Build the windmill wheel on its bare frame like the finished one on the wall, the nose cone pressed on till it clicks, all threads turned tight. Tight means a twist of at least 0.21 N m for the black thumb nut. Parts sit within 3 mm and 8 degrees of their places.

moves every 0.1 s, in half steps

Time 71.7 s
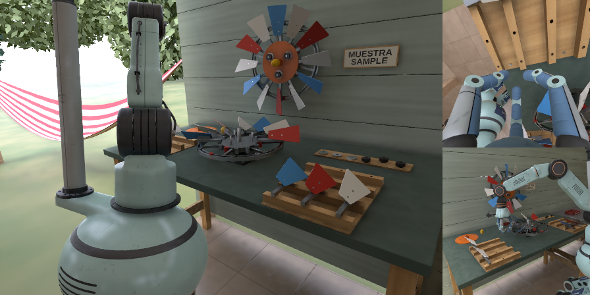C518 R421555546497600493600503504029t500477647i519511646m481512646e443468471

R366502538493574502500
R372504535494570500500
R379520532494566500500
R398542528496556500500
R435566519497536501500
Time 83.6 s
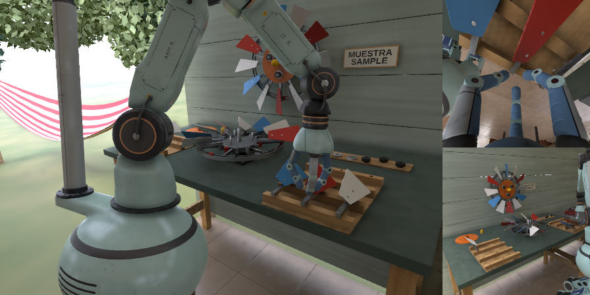C518 R548576404491599491575501433028t500477646i519511646m481511647e492452420

hold
hold
R499522502498500499500
R499542504496500499500
R502544505
R503536503t500504500i496498500m504498500
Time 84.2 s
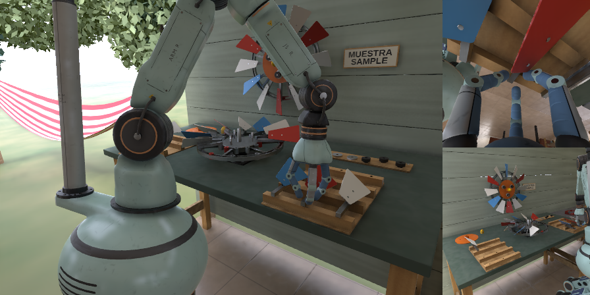C518 R548582405492599490575499433028t500477646i519511646m481511647e497455420

R501522503
R500510500t500504500i496498500m504498500
Rt500504501i496497500m504498500
Ri496497500m504498500
Rt500504500i496497500m504498500
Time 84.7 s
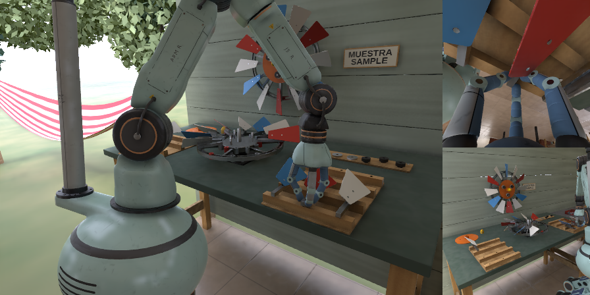C518 R548585405492599490575500433017t500482647i514508647m486508647e499456420

Rt500499500i495497500m505497500
Ri495497500m502498500
Ri494496499m500500499
Ri494496499
Ri494496499
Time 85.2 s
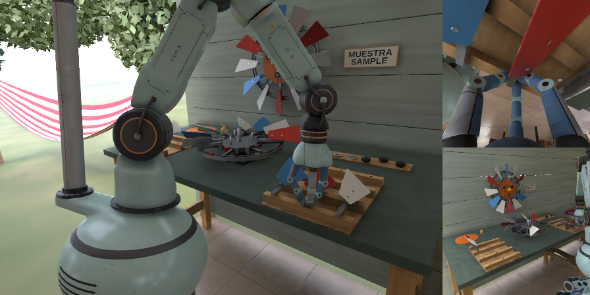C518 R548585405492599490574500433013t500481647i508506648m488507646e499456420

Rt500506498i492494495m507496497
Rt500518491i479486483m522487486
Rt500528483i468480468m532481473
R500502500t500531480i466478463m530481471
R498490499t500530481i467479465m529481471
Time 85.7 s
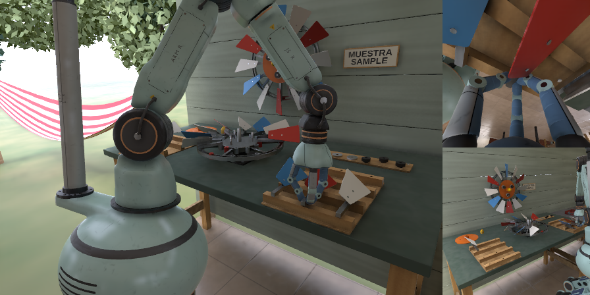C518 R548585405492599490575500433004t500483645i505505646m495505643e499456421

R498474499
R500464500
R501456498
R501442498
R500432500
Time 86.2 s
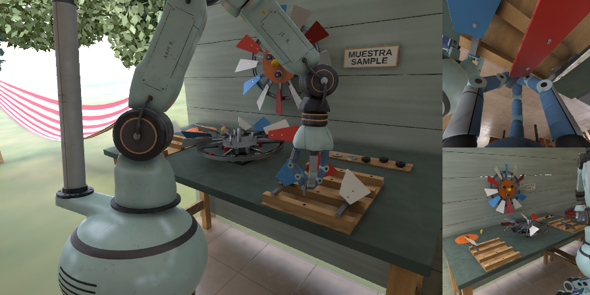C518 R548572405492599490575499433004t500483645i505505646m495505643e491452420

R500438500
R500452500
R502474501
hold
hold
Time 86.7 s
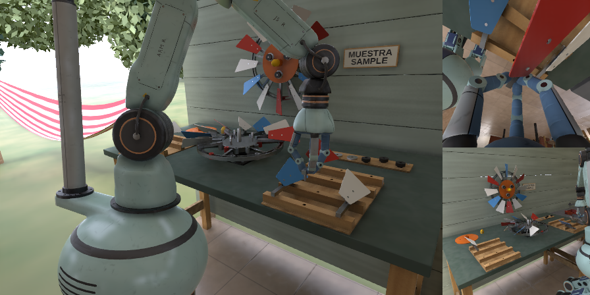C518 R548564405492599490574499433004t500483645i505505646m495505643e485449420

hold
hold
R500478500504478501500
R496454505506452502500
R484444526507430503500
R472448553509414503500
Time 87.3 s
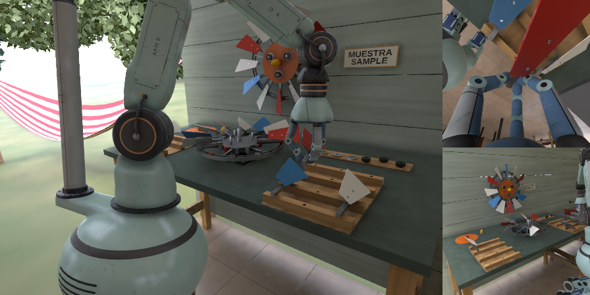C518 R547556408494599491592502460004t500483645i505505646m495505643e478447421

R456468584509406503500
R443490607507404503500
R435498617507402503500
R434500620507404503500
R435500619508406501500
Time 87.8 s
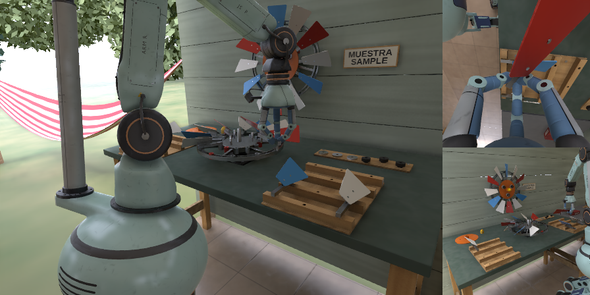C518 R532552435498600493588505547004t500483645i505505646m495505643e462443422

R435500619508404501500
R437500617506404500500
R436500619504404500500
R434500620504404500500
R434502620504404500500
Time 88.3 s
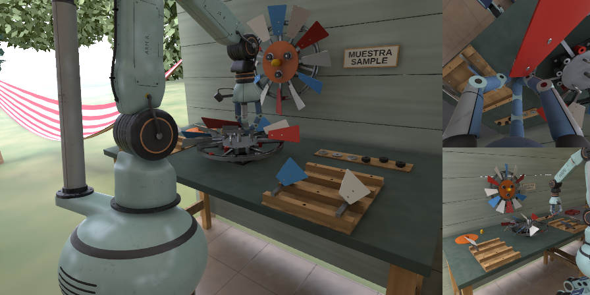C518 R515552467503600497517502599004t500483645i505505646m495505643e458443420

R436502619503404499500
R436502619501404496500
R435504619501404496500
R441514608501414496500
R459544575501442498500
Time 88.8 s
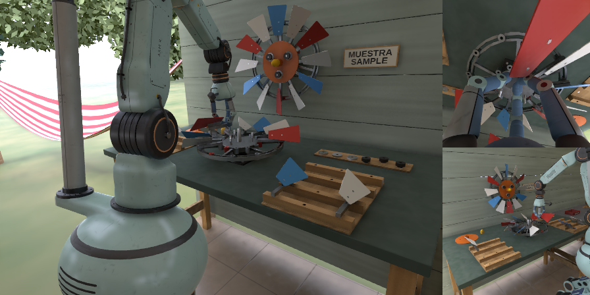C518 R498553499507600502435503576004t500483645i505505646m495505643e463445430

R480572535503472499500
R493572512502490501500
R499554504
R500530500
hold
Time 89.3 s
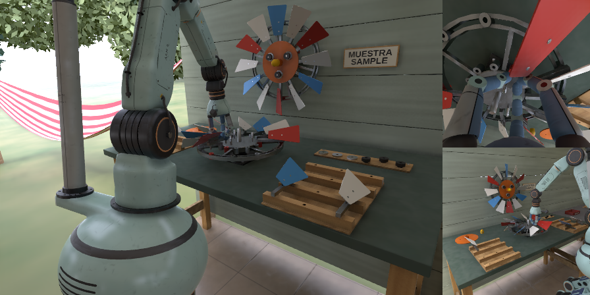C518 R495568503507600503426503567004t500483645i505505646m495505643e467449440

hold
hold
hold
R501508503500498500500
R501518503
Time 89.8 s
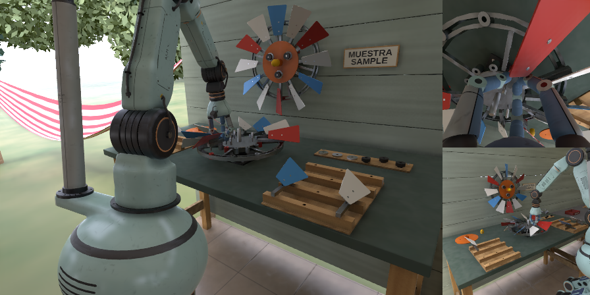C518 R496569504507600503425503566004t500483645i505505646m495505643e467449441

R500518500
R500514500
R500514500
R500516500
R500518500
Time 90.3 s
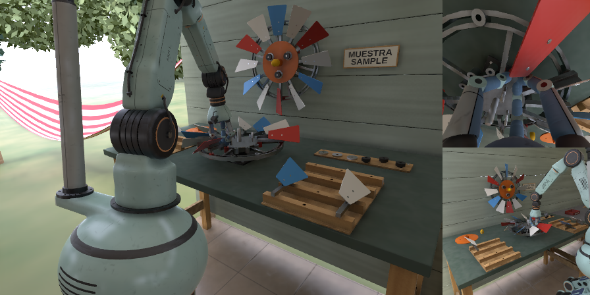C518 R496573504507600503425503566004t500483645i505505646m495505643e468451443

R500518500
hold
R500502500
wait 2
Rt500523487i473483476m523485480
R500498500t500508496i490494493m509494494
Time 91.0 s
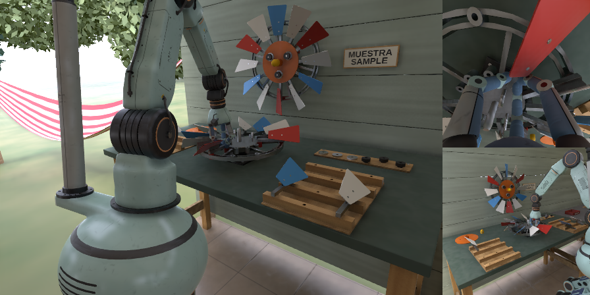C518 R496575504507600503425503566004t500483645i505505646m495505643e468452445

Rt500499500i501500500m499500500
Rt500497500i502501500m497502500
Rt500496500i504502500m496502500
R500496500t500493500i511505500m491504501
R502484501t500493500i513506500m490504502
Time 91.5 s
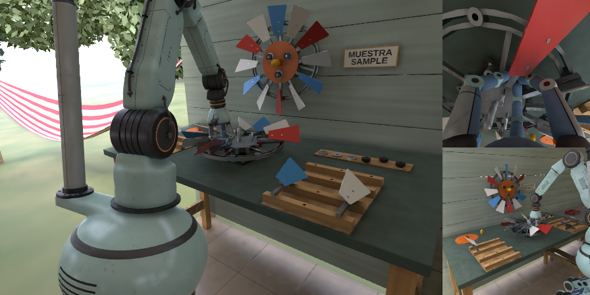C518 R496575504507600503425503566012t500479646i508507646m492507644e468451445

R503466503t500498501i510504501m491504503
R502442505t500503501i505502500m494502502
R505424498500504500500
R519426471501522503500
R537440441500546504500
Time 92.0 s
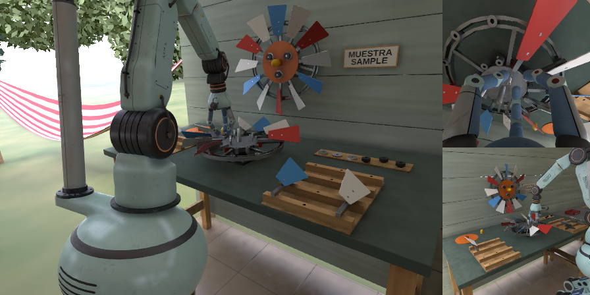C518 R498559502506600503430502572028t500477647i519512646m481511646e465447435

R553468415500568504500
R564490398500582506500
R566500392498586506500
R567502388499588504500
R568502387497590503500
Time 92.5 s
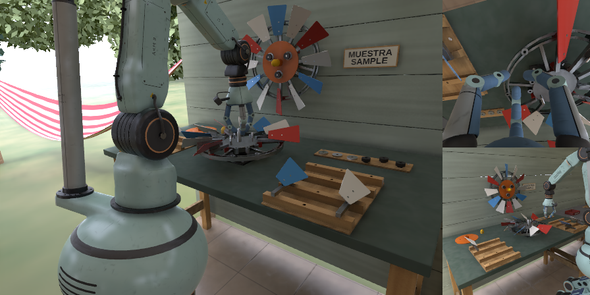C518 R514555475503600501496499600028t500478647i519512646m481511646e461444424

R568502387497590503500
R567502388495588502500
R567502388495588502500
R570502387493590502500
R570504387493588502500
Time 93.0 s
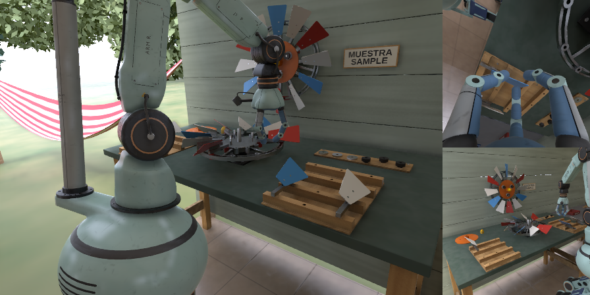C518 R531555445498600498572503570028t500478647i519512646m481511646e464444423

R570504387492590499500
R567502388492588499500
R566502386492588499500
R568504387490588498500
R567504388490588498500
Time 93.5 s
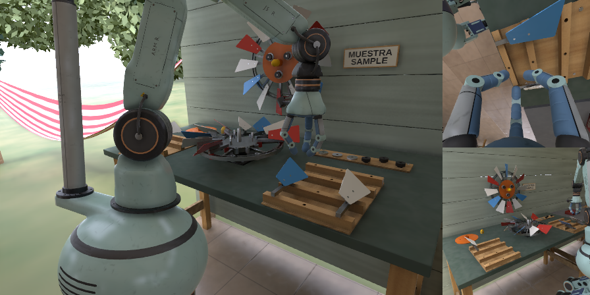C518 R549555414494600495600505493028t500478647i519512646m481511646e479447421

R566508390490586498500
R561524399488578498500
R550546416491564497500
R530568447493540497500
R513580477496518499500
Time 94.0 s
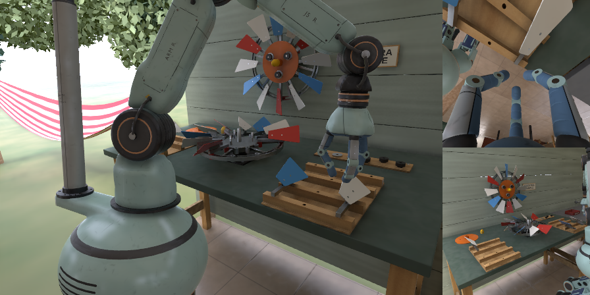C518 R563562391491599492577502436028t500478647i519512646m481511646e498455414

R504570495
R502552501
R500528500
hold
hold
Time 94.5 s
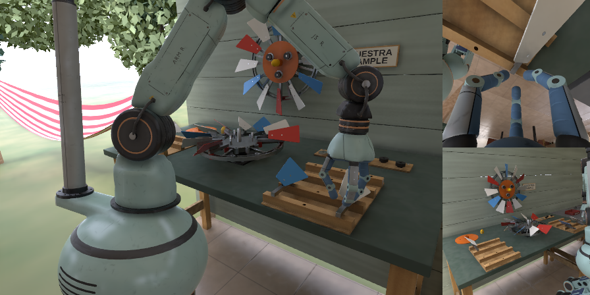C518 R563576390491599492575501433028t500478647i519512646m481511646e504459413

hold
hold
R501520503498500499500
R501542503496500499500
R503544503
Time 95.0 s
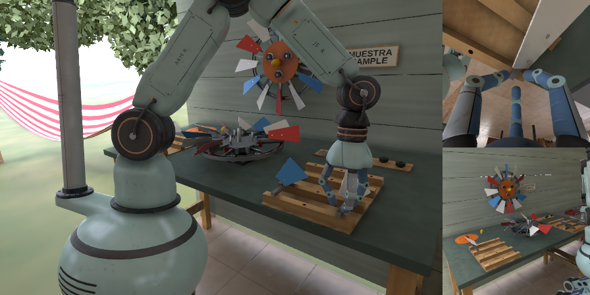C518 R564581390492599490575499433028t500478647i519512646m481511646e507460413

R503536503t500505500i497498500m504498500
R501522503
R499508502t500505500i497498500m504498500
Rt500505500i496498500m504498500
R503506499t500505500i496498500m504498500
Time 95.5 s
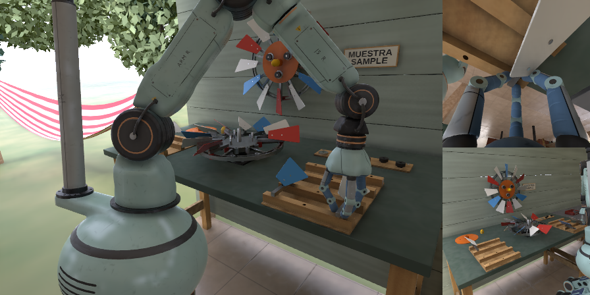C518 R564585391492599490575500433019t500483647i516510646m485509647e509462413

Rt500500499i496497500m504497500
Rt500499500i496497500m499500500
Ri496497500
Ri496497500
Rt500506498i493495496m509494496
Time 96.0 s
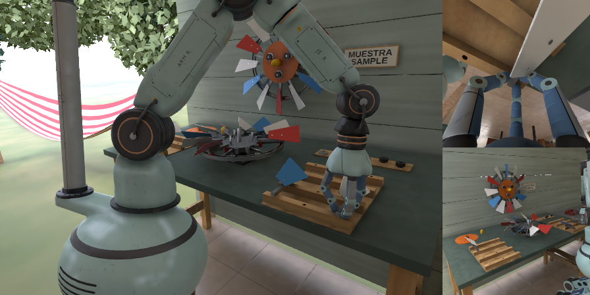C518 R564585391492599490575500433016t500482647i511508647m486509647e509462413

Rt500518491i479487485m524486485
Rt500528482i469480471m534480471
Rt500531479i472480472m529481473
Rt500530480i471480470m529481471
R501500498t500529481i471480471m528480472
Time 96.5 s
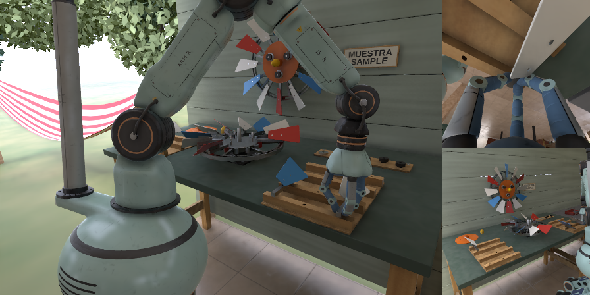C518 R564585391492599490575500433005t500485645i505506644m495506643e509462413

R501488498
R500474500
R500464500
R500458500
R500442500
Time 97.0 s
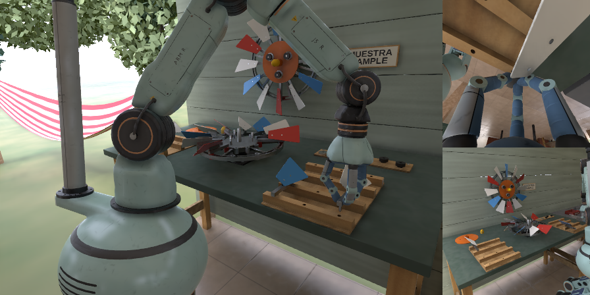C518 R564576390492599490575499433005t500485645i505506644m495506643e505459413

R500432500
R500438500
R503452499
R503474499499500502500
R500494500
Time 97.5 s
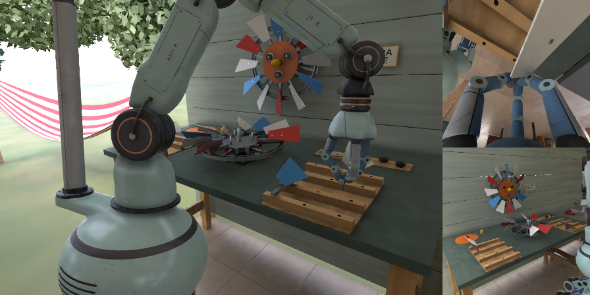C518 R564564390492599490575499433005t500485645i505506644m495506643e499455414

hold
R500500500
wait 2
R500480500504478501500
R499462504506454502500
R489450517507432503500
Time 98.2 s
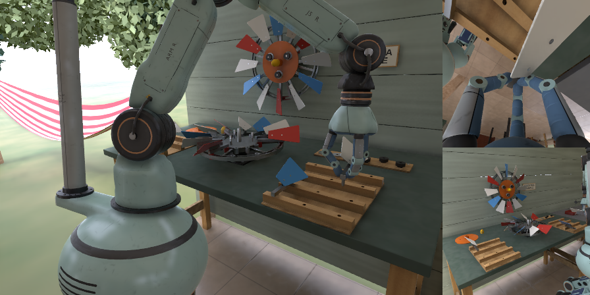C518 R564560391492599490585501447005t500485645i505506644m495506643e496454414

R480452537511414504500
R463466570511404504500
R447486598511400504500
R439496614509398503500
R435498617509398503500
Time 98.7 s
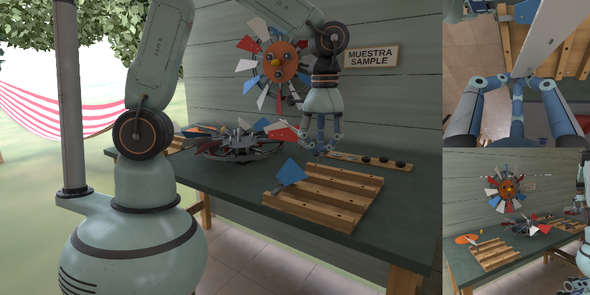C518 R555553408495600494597506524005t500485645i505506644m495506643e480447421

R439498614510400502500
R438500616510400502500
R437500617511400500500
R435500619509398499500
R436500615507400498500
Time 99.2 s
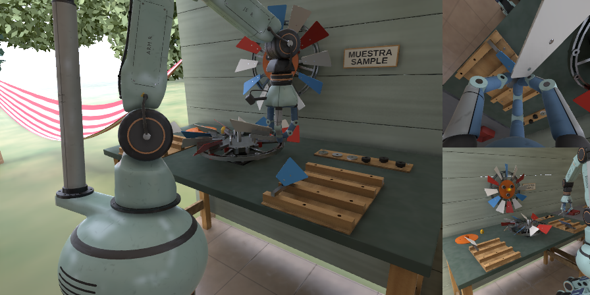C518 R536553443499600499527501596005t500485645i505506644m495506643e466444423

R437500617508400496500
R436498619508398496500
R435500619506398496500
R435500619507398494500
R436500619507398494500
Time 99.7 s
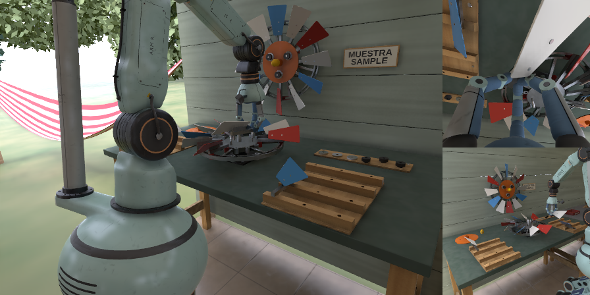C518 R519552474502600504438498578005t500485645i505506644m495506643e462444424

R437504617505398493500
R440516610503406493500
R460544573504440495500
R482570536503470497500
R495572513
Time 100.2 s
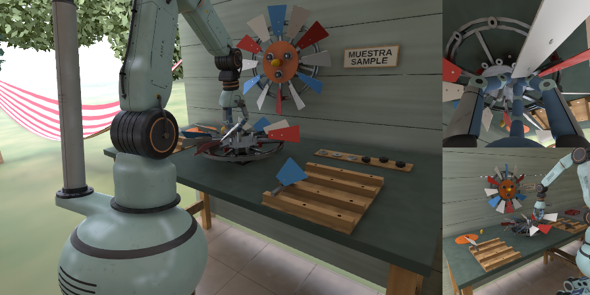C518 R507561497504600508402502522005t500485645i505506644m495506643e467447434

R499554504502498501500
R500530500
hold
hold
hold
hold
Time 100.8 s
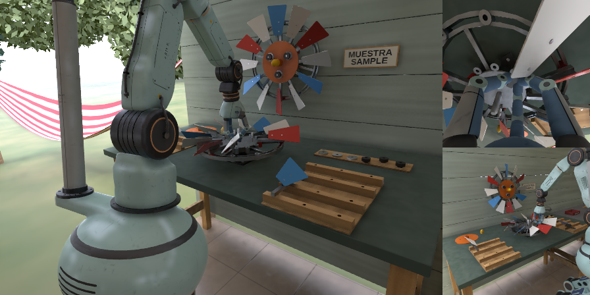C518 R507568498503600509402501521005t500485645i505506644m495506643e469449438

R498510499
R499520497
R499520497
R500518500
R500520500
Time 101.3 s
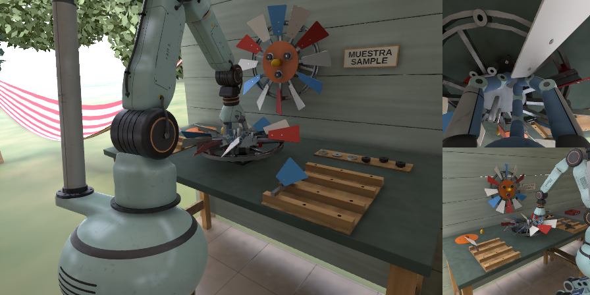C518 R506572497503600509402501521005t500485645i505506644m495506643e470450440

R500522500
R500514500
hold
hold
Rt500515492i484489488m516489488
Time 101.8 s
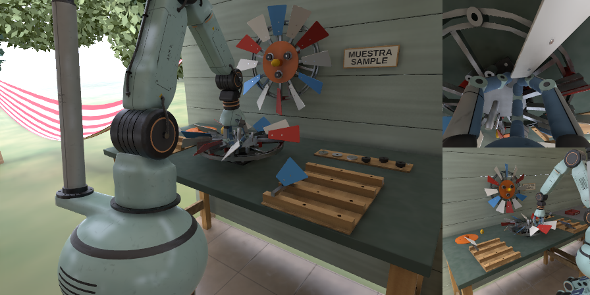C518 R506575497503600509402501521005t500485645i505506644m495506643e472451441

R500498500t500501500i499500500m501500500
Rt500498500i502501500m498501500
Rt500496500i503502500m497502500
Rt500494499i508503500m492503500
R500498500t500493501i509503502m491503502
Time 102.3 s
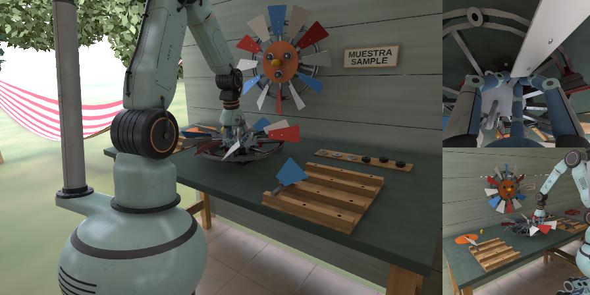C518 R506575497503600509402501521017t500479645i510509644m490509644e471451441

R501482503t500497501i509502502m491502502
R502462505t500500501i506501502m493501502
R502436507i504501501
R500420504m497501501
R499426502
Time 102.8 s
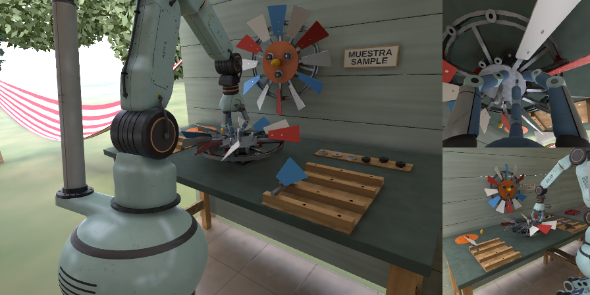C518 R507560498504600509402502521028t500477646i518511647m481511646e467447435

R499446502i501500500
R501472503
R500492500
hold
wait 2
B501503499
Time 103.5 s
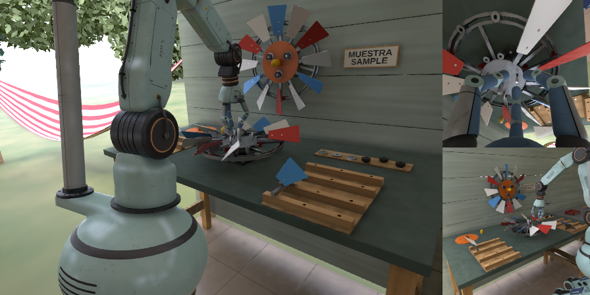C518 R507555499503600509402502521029t500477646i519511647m481511646e465446432

B502506498
B503510497
B503513496
B504515495
B505518495
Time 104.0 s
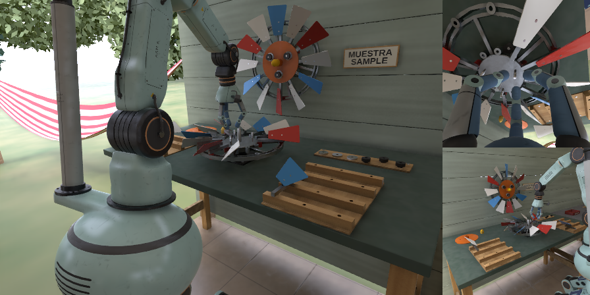C518 R503555502503600509402502522029t500477646i519511647m481511646e461446436

B506521494
B506524493
B507526492
B508528491
B509531490
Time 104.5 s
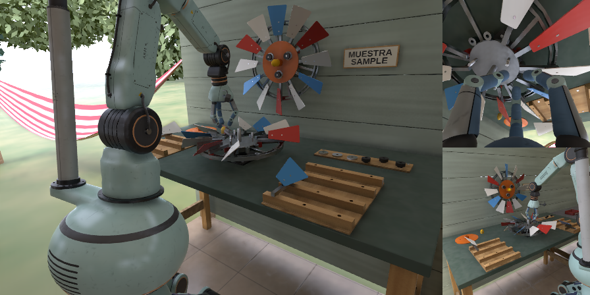C518 R496555510504600509403501525029t500477646i519511647m481511646e452446445

B509533490
B510534490
B510535489
B510537488
B510538488
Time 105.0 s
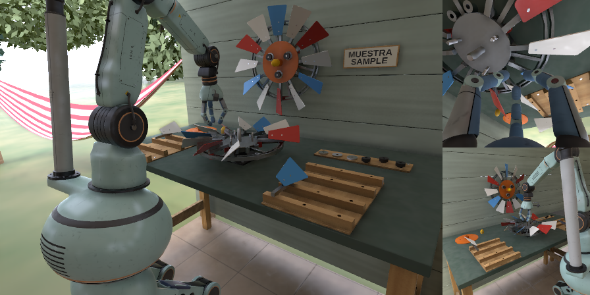C518 R487555523504600508404501529029t500477646i519511647m481511646e440446459

B511538488
B511539488
B511539488
B511540488
B511538489
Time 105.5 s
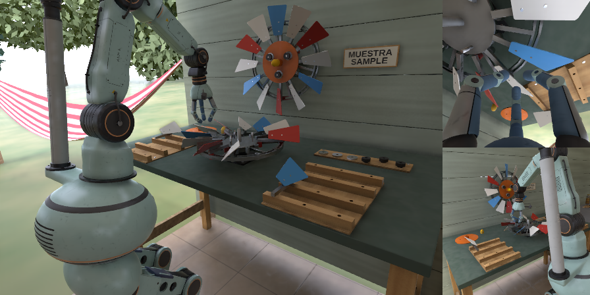C518 R476555537504600508406502533029t500477646i519511647m481511646e426446476

B511537489
B511537489
B510537488
B510536489
B509533490
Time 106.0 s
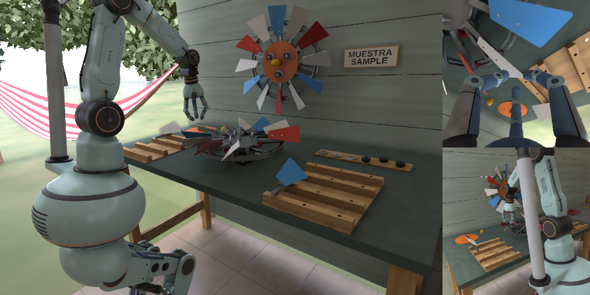C518 R466555551505600508407502537029t500477646i519511647m481511646e414446492

R503500499 B509531490
B508529491
B508528492
B507526492
B506522493
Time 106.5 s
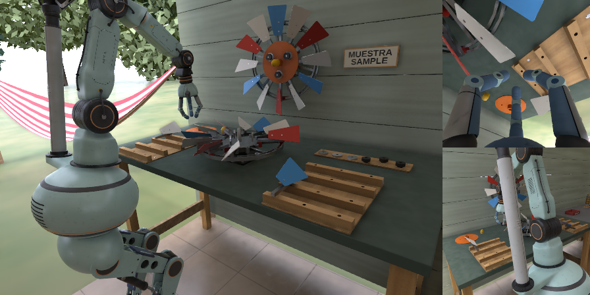C518 R459555563505600508408502540029t500477646i519511647m481511646e406446505

B505520494
B505517495
B504515495
B503512496
B502508497
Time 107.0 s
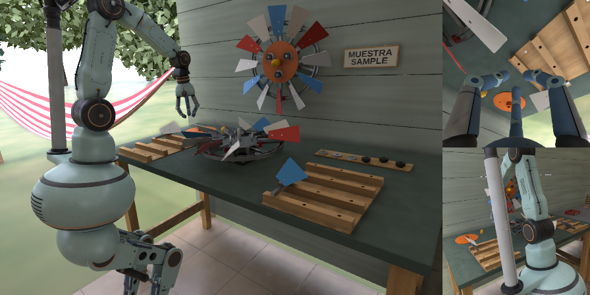C518 R456555569505600507409502542029t500477646i519511647m481511646e401446513

B502505499
hold
hold
hold
hold
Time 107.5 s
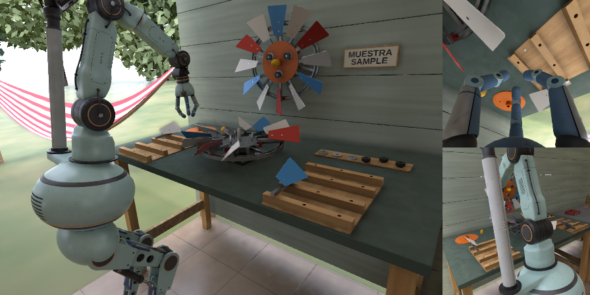C518 R455555570505600508409502542029t500477646i519511647m481511646e400446514

hold
R513500477499516502500
R526500448500534504500
R541500419500552506500
R553500398500566506500
